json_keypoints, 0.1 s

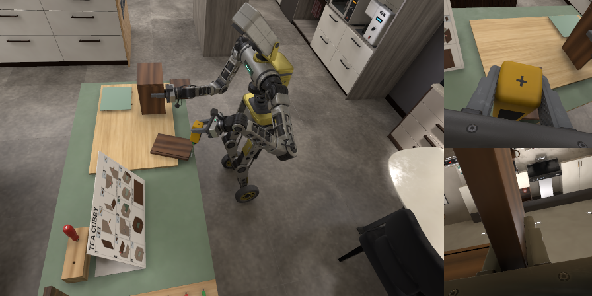R 619 -107 1036, 99 -12 0, 12 99 0, 16. L 484 320 1176, 72 -51 -47, -57 -82 0, 42. Base. Camera 714 1091 2019, -28 -58 -77, -94 31 11
{"right": {"points": [499.5, -92.4, 1036.0, 616.3, -125.1, 1036.1, 620.8, -89.5, 1036.0]}, "left": {"points": [398.1, 380.7, 1233.0, 466.7, 294.6, 1176.2, 502.2, 345.1, 1176.0]}, "base": [0.0, 0.0, 0.000]}

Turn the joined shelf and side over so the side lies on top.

{"right": {"points": [498.2, -91.9, 1038.8, 615.9, -117.2, 1039.6, 618.6, -96.4, 1039.4]}, "left": {"points": [397.1, 380.8, 1233.9, 468.7, 298.7, 1177.3, 498.5, 341.1, 1177.2]}, "base": [0.3, -0.1, 0.000]}
